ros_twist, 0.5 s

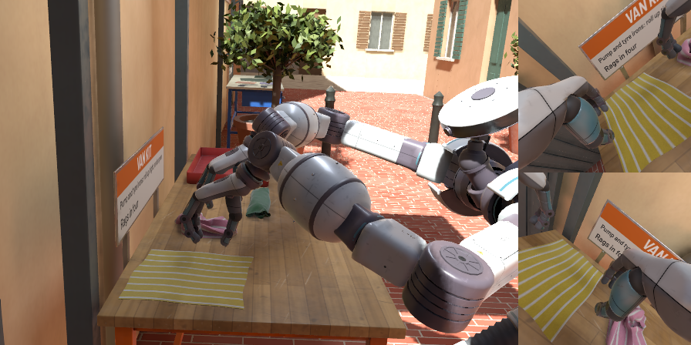R 842 -51 1002, 9 1 -100, 98 16 9, 45, tips 21 25 153, 30 91 154, 6 91 154. L 848 201 1003, 9 -1 -100, -98 19 -9, 44, tips 21 -26 153, 30 -91 155, 6 -91 155. Base. Camera 761 1333 1459, -1 -97 -26, -100 0 4

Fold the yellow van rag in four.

right_twist: {linear: {x: 0.000, y: 0.000, z: 0.000}, angular: {x: 0.00, y: 0.00, z: 0.00}}
right_gripper: {position: 0.045}
right_thumb: {thumb_x: 0.000, thumb_y: 0.000, thumb_z: 0.000}
right_index: {index_x: 0.000, index_y: 0.000, index_z: 0.000}
right_middle: {middle_x: 0.000, middle_y: 0.000, middle_z: 0.000}
left_twist: {linear: {x: 0.000, y: 0.000, z: 0.000}, angular: {x: 0.00, y: 0.00, z: 0.00}}
left_gripper: {position: 0.044}
left_thumb: {thumb_x: 0.000, thumb_y: 0.000, thumb_z: 0.000}
left_index: {index_x: 0.000, index_y: 0.000, index_z: 0.000}
left_middle: {middle_x: 0.000, middle_y: 0.000, middle_z: 0.000}
cmd_vel: {linear: {x: 0.002, y: 0.056}, angular: {z: -0.002}}
